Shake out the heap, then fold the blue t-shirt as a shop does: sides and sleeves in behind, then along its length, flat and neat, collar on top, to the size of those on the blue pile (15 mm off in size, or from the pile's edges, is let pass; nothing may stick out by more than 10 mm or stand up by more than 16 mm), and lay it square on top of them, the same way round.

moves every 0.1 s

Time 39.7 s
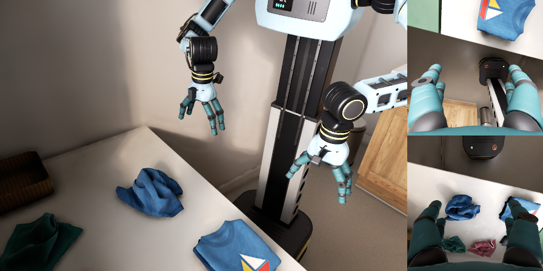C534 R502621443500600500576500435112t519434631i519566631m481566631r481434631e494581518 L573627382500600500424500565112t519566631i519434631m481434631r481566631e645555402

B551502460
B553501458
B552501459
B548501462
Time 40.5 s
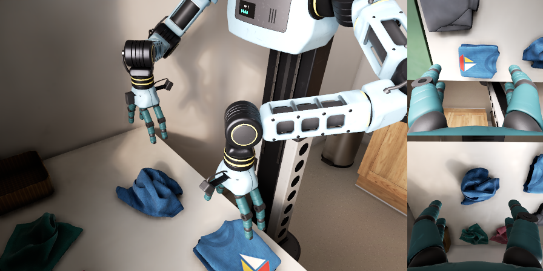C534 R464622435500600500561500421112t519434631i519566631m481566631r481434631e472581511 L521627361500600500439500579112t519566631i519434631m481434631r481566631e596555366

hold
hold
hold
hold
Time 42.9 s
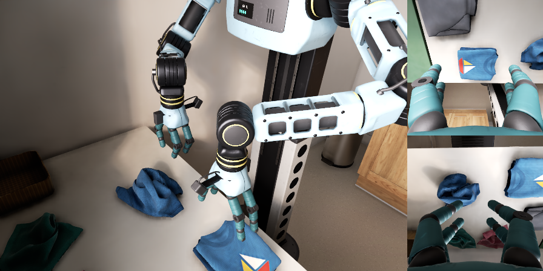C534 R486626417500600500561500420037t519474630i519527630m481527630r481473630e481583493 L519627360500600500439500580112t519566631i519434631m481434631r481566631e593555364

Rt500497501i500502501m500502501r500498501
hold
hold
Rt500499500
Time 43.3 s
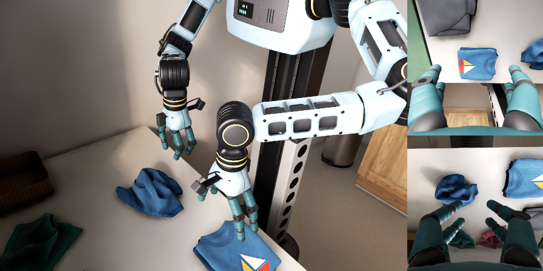C534 R487627416500600500561500420041t519471631i519528631m481528631r481472631e482583492 L519627360500600500439500580112t519566631i519434631m481434631r481566631e593555364

hold
R501501501 L500501501
R501505501e500506499 L500505501e498507500
R501512501e500513499 L500512502e498514500
R500520502e500521499 L500520502e499522500
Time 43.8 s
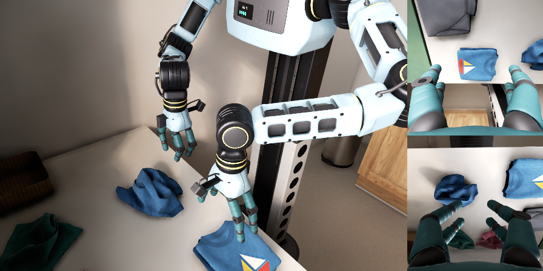C534 R488629416500600500561500420041t519471631i519529631m481529631r481471631e482584492 L519629360500600500439500580112t519566631i519434631m481434631r481566631e593556364

R500527502e501525500 L500527502e499527500
R500532502e501527500 L500532501e498529501
R500531501e501527500 L500531501e498529501
R500528501e500526500 L501528502e499528500
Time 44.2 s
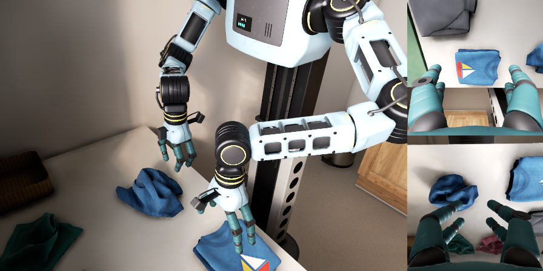C534 R488637416500600500561500420041t519471631i519529631m481529631r481471631e483593492 L519638360500600500439500580112t519566631i519434631m481434631r481566631e593566364

R500526502e500526499 L501526502e499527500
R500526502e500526500 L501525502e499527500
R501526502e500526500 L500525502e499527500
R500526501e500526499 L500525502e499527500
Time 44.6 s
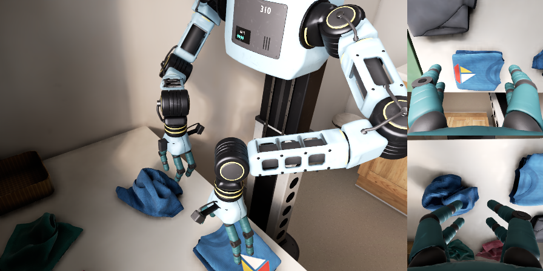C534 R488647416500600500561500420041t519471631i519529631m481529631r481471631e483602493 L519647360500600500439500580112t519566631i519434631m481434631r481566631e593575364

R500525501e500526499 L500525502e499527500
R500525501e500526499 L500525501e499527500
R501525502e500526499 L500525501e499527500
R501525502e500526500 L500525501e499527500
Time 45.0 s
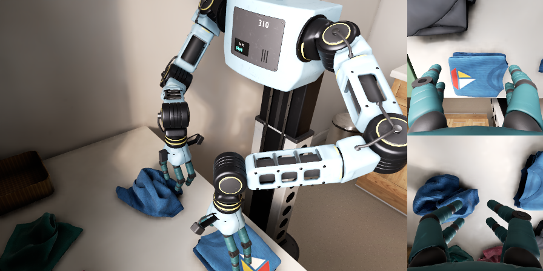C534 R488655416500600500561500420041t519471631i519529631m481529631r481471631e483611492 L519656360500600500439500580112t519566631i519434631m481434631r481566631e593584364

R500524502e500526499 L500524502e499526500
R500520501e499525499 L500519501e500524499
R500513501e499518498 L501512501e500517499
L501505501
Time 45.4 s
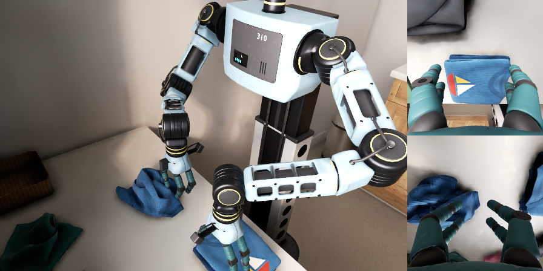C534 R488664416500600500561500420041t519471631i519529631m481529631r481471631e482619492 L519664361500600500439500580112t519566631i519434631m481434631r481566631e593592364

hold
hold
hold
R499496504500497500500t500499500i500502500m500502500r500499500 L497498508500497500500t500494500i500506500m500506500r500494500
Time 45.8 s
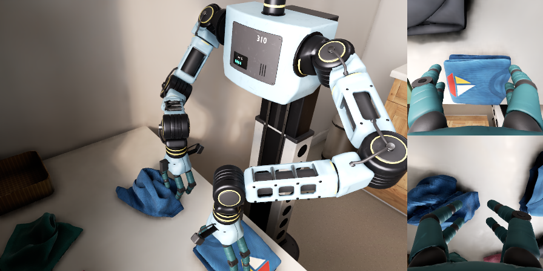C534 R488664416500600500561500420041t519471631i519529631m481529631r481471631e482620492 L519664361500600500439500580112t519566631i519434631m481434631r481566631e593592364

R497492507500493500500 L494495516500493500500t500488500i500512500m500512500r500488500
R496487511500489500500i500501500m500501500 L491492523500489500500t500488500i500512500m500512500r500488500
R494486513500487500500r500499500 L489490528500487500500t500489500i500511500m500511500r500489500
R494485515500486500500 L488490530500486500500t500489500i500511500m500511500r500489500
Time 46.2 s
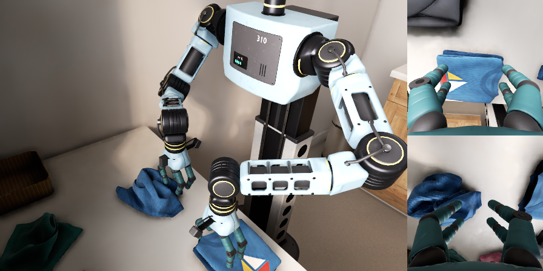C534 R486661419500600500569500427044t519470631i519530631m481530631r481471631e480620494 L516662366500600500432500573089t519552631i519447631m481447631r481553631e591593364

R493485515500485500500 L488490532500485500500t500489500i500511500m500511500r500489500
R493484517500484500500 L487491534500483500500t500489500i500511500m500511500r500489500
R492484518500482500500e481491513 L487491536500482500500t500489500i500511500m500511500r500489500
R491484520500481500500e476487515 L486492538500481500500t500489500i500511500m500511500r500489500
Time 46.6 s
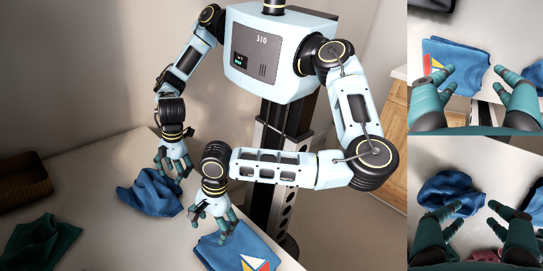C534 R484655424500600500581500441044t519470631i519530631m481530631r481470631e475618498 L512659377500600500419500559063t519538631i519459631m481459631r481541631e587596365

R489485521500480500500e472482517 L485492539500481500500t500495500i500511500m500511500r500489500
R488486523500480500500e472480519 L484493540500480500500t500495500i500505500m500505500r500495500
R488487524500480500500e472478520 L484494540500479500500t500499500i500501500m500501500r500499500
R488489525500479500500e474478522 L484495540500479500500t500493498i500508498m500508498r500492498
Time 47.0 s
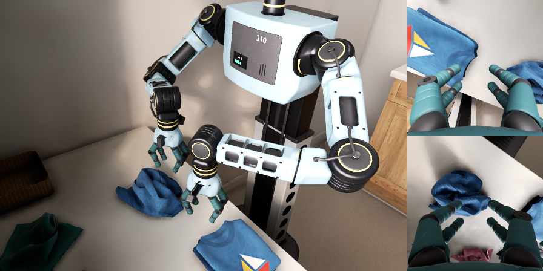C534 R480651431500600499592500462044t519470631i519530631m481530631r481470631e466612505 L506657390500600500408500538047t519531631i519468632m481468632r481532632e579599367

R487490526501479500500e478481523 L484496541500478500500t500499500i500501500m500501500r500499500
R486491527501478499500 L484498541500478500500i500501500m500501500r500499500
R486492528501478499500 L485500540500478500500
R485495529501478500500 L485501539500478500500
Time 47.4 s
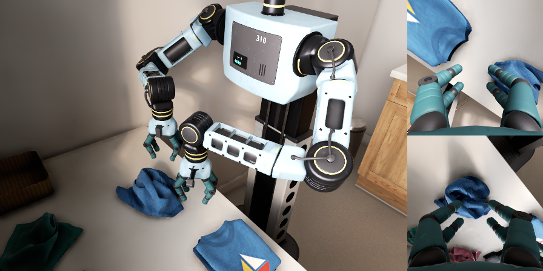C534 R475648440500600499599500486044t519470631i519530631m481530631r481470631e459606513 L501656403500600500401500514043t519530631i519470631m481470631r481530631e570604372

R485496529500478500500 L485502538500478500500
R485498529500478500500 L485504538500478500500
R485499529500479500500 L486505537500479500500
R485501529500479500500 L486506535500479501500
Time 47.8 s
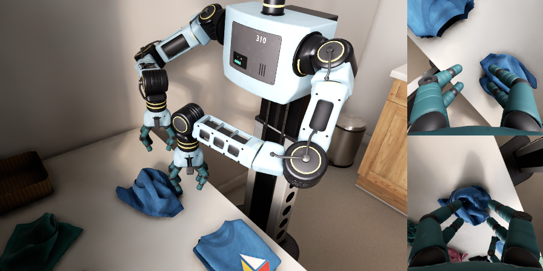C534 R470647449500600499599500512044t519470631i519530631m481530631r481470631e456603524 L495657416501600500401501488044t519530631i519470631m481470631r481530631e561609379

R485503529500480500500 L487507533500480501500
R485504529501480500500 L488508531500480501500
R485505528501481500500 L489509530500481501500
R485505527501482500500 L489509528501482501500
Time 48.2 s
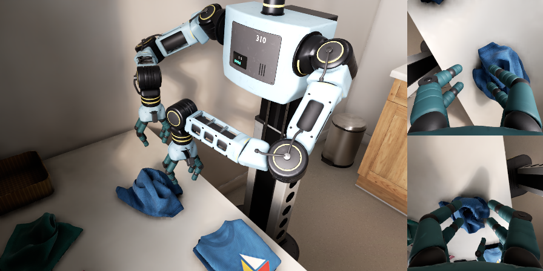C534 R464648459500600499594500535044t519470631i519530631m481530631r481470631e455599535 L491660427501600500406500465044t519530631i519470631m481470631r481530631e555612387

R486506526500484500500 L490510526500484500500
R487506524500485500500 L491510524500485500500
R488507523500486500500 L492509522500486500500
R501500501500500500500 L503496495500504501500
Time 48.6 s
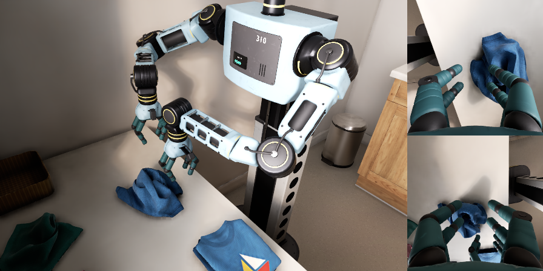C534 R462649463501600500590500545044t519470631i519530631m481530631r481470631e456597540 L487664435501600500414501448044t519530631i519470631m481470631r481530631e551615394

R501500501
hold
hold
hold
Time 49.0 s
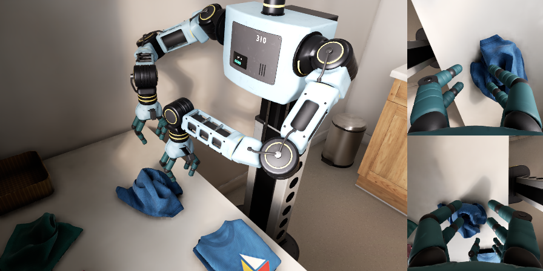C534 R462649463501600500589500545044t519470631i519530631m481530631r481470631e456597540 L488662432500600500411500455044t519530631i519470631m481470631r481530631e552614391

B502503500
B507513500
B515527501
B522540501
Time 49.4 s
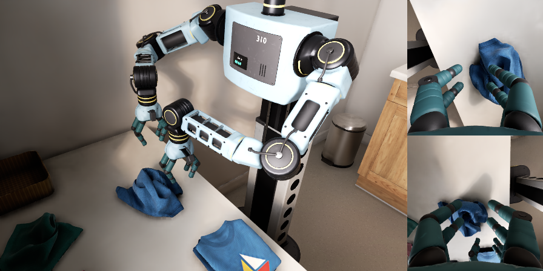C534 R462649460501600499589500545044t519470631i519530631m481530631r481470631e457597534 L489662428500600499411500455044t519530631i519470631m481470631r481530631e553614385

L503501494501500500500 B525545501
B524542500
B518532500
B510517500
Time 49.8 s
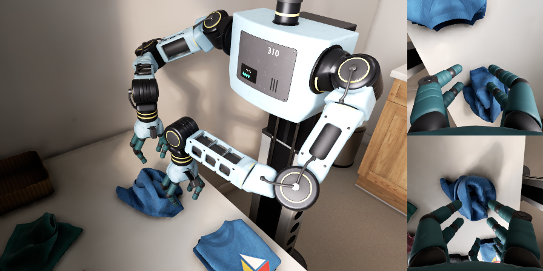C534 R465649438501600500589499545044t519470631i519530631m481530631r481470631e459597515 L492662407500600501411501455044t519530631i519470631m481470631r481530631e556614366

hold
hold
hold
hold
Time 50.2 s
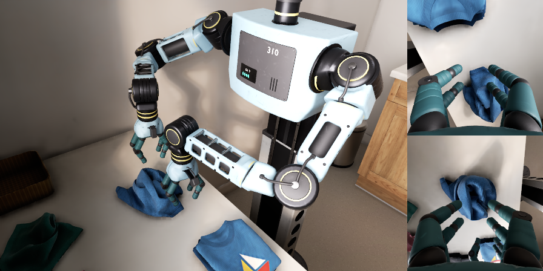C534 R465649438501600499589500545044t519470631i519530631m481530631r481470631e459597514 L492662407500600500411500455044t519530631i519470631m481470631r481530631e556614365

hold
hold
hold
hold
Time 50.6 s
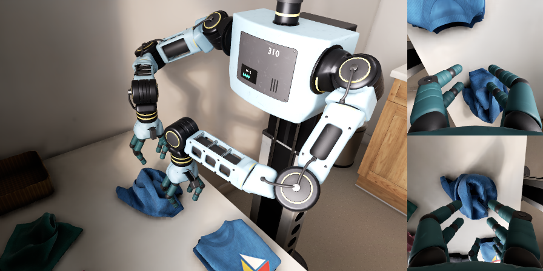C534 R466649437501600500589499545044t519470631i519530631m481530631r481470631e459597514 L492662405500600500411500455044t519530631i519470631m481470631r481530631e556614365

R498500508500499500500 L499500512500499500500t500498500i500502500m500502500r500498500
R494501515500497500500 L497500522500498500500t500492498i500511498m500511498r500489498
R490501523500496500500 L494501532500497500500t500496500i500504500m500504500r500496500
R487502530500495500500 L493502538500497500500t500491498i500513497m500513497r500487497e480499521
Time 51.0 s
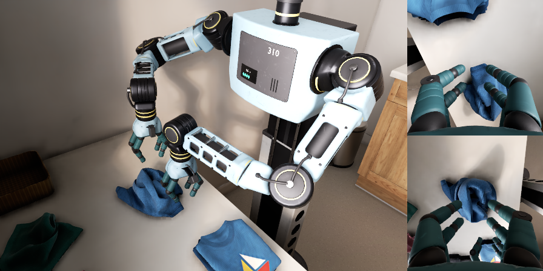C534 R464650441501600500588499547044t519470631i519530631m481530631r481470631e460595518 L491662411501600500412501453032t519525630i519476630m481476630r481524630e553614368

R485502534500495501500 L493504541500496501500t500501501i500498501m500498501r500502501e478496522
R484503536500494501500 L493506542500496501500e479496524
R484502537500494501500 L493508540500496501500t500504501
R483502537500493500500 L493511538500496501500
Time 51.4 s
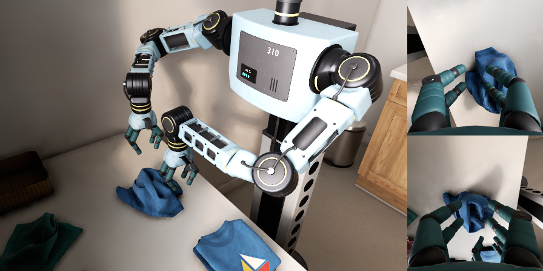C534 R458651453500600499585500553044t519470631i519530631m481530631r481470631e462588529 L488664425500600500414500449034t519525631i519476631m481476631r481524631e546614376

R484502536501494500500 L494514533500495500500
R485502534501494500500 L495516529500495500500
R487502529501495501500 L495518524500495501500
R490501524500496501500 L496520520500496501500
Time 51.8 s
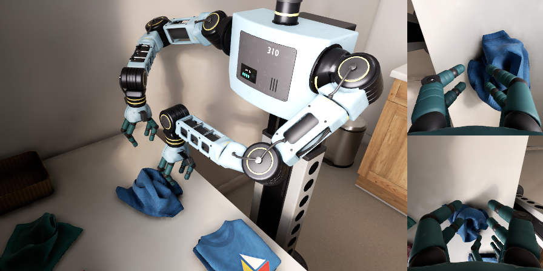C534 R452652465500600500581500559044t519470631i519530631m481530631r481470631e466581538 L485670436501600499417500444035t519526631i519475631m481475631r481525631e543614386

R494500515 L497521514501496501500
R498500508500499500500 L498521510501496501500
L499519506
L500516504500497501500
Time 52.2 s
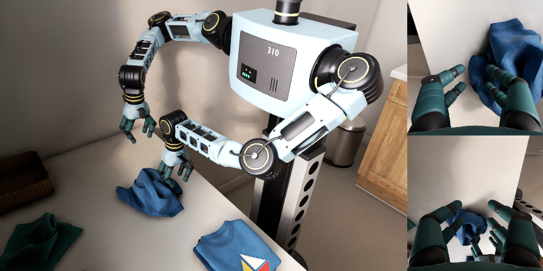C534 R450652469500600500580500560044t519470631i519530631m481530631r481470631e468578541 L484677440500600500419500441035t519526631i519475631m481475631r481525631e542615391

R501499500 L500511501
hold
hold
hold
hold
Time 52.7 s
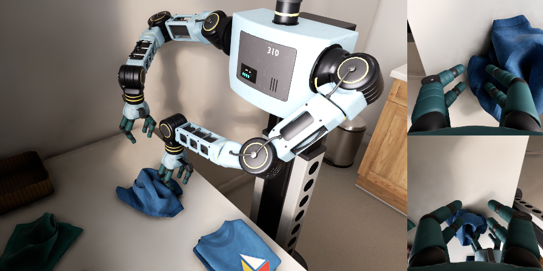C534 R450652469500600500580500560044t519470631i519530631m481530631r481470631e468578541 L484680440500600499420500439035t519526631i519475631m481475631r481525631e543616392

hold
R502499499 L502499499
R502499498
hold
L502500499
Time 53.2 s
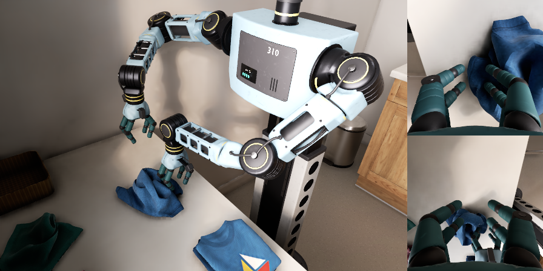C534 R450652468500600500580500560044t519470631i519530631m481530631r481470631e468578540 L484680440500600500420500439035t519526631i519475631m481475631r481525631e543616392

hold
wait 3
L501501500
L500502500501500500500
L500503500
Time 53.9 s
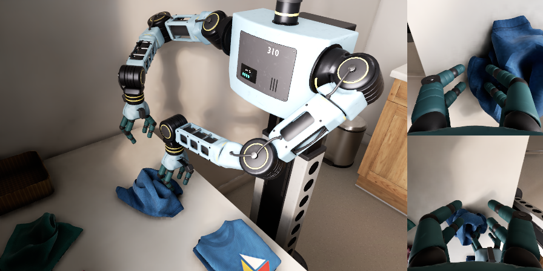C534 R450652468500600500580500560044t519470631i519530631m481530631r481470631e468578540 L484680440500600500420500439035t519526631i519475631m481475631r481525631e543616392

L501503499
L501504499
L502504499
L501504500
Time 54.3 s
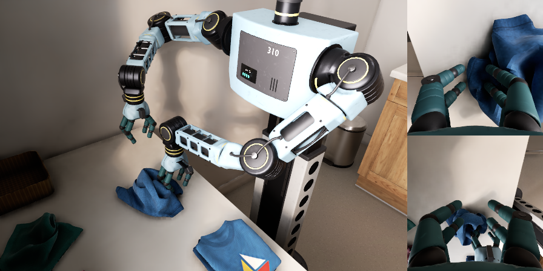C534 R450652468500600500580500560044t519470631i519530631m481530631r481470631e468578540 L484682440500600500420500439035t519526631i519475631m481475631r481525631e543616392

L501504500
L501504500
L501504500
L501504500
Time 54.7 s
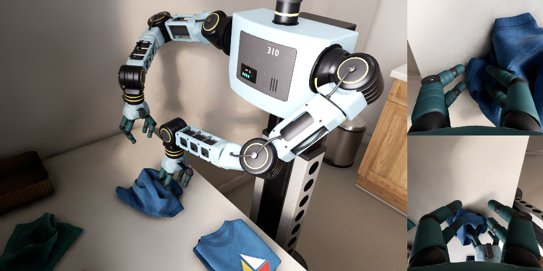C534 R450652468500600500580500560044t519470631i519530631m481530631r481470631e468578540 L484684440500600500420500439035t519526631i519475631m481475631r481525631e543616392

L501504500
L502503500
L502503500
L502504500r500501500
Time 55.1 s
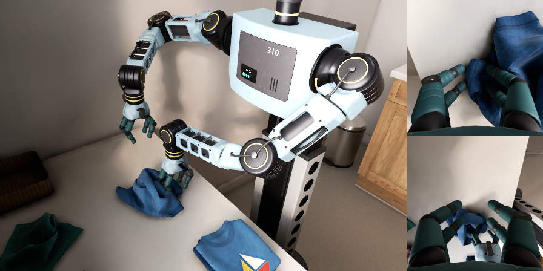C534 R450652468500600500580500560044t519470631i519530631m481530631r481470631e468578540 L484685440500600500420500439035t519526631i519475631m481475631r481525631e543617393

L501505499
L501505499r500501500
L501499500
hold
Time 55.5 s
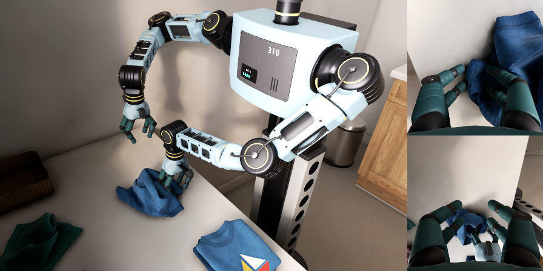C534 R450652468500600500580500560044t519470631i519530631m481530631r481470631e468578540 L484685440499600500420500439035t519526631i519475631m481475631r481525631e543617393

Lr500502501
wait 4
L501501499
hold
L501502499
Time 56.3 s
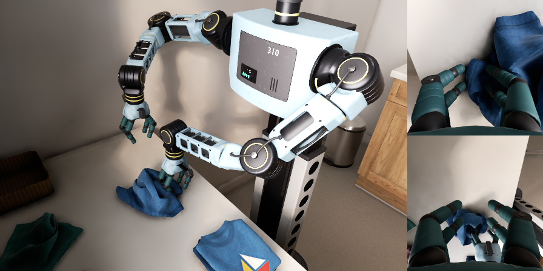C534 R450652468500600500580500560044t519470631i519530631m481530631r481470631e468578540 L484685440500600500420500439035t519526631i519475631m481475631r481526631e543617393

Lr500502501
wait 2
L502502500r500503501
Lt500497499i500504499m500504499r500497499
Lt500494498i500510497m500510497r500492498
Lt500491498i500514496m500514496r500487497
L501502500
